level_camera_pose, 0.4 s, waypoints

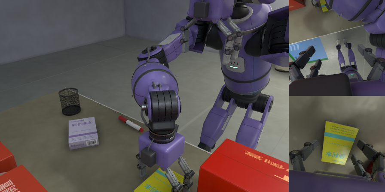R 37 508 476, 0 100 0, 75 0 -66, 116. L 173 202 659, 0 100 0, -75 0 67, 128. Camera 530, -1 44 90, 100 1 0
R509627369500600500575500434116 L543550415500600500425500567128

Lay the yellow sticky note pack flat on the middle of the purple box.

R509627369500600500575500434076 L543551415
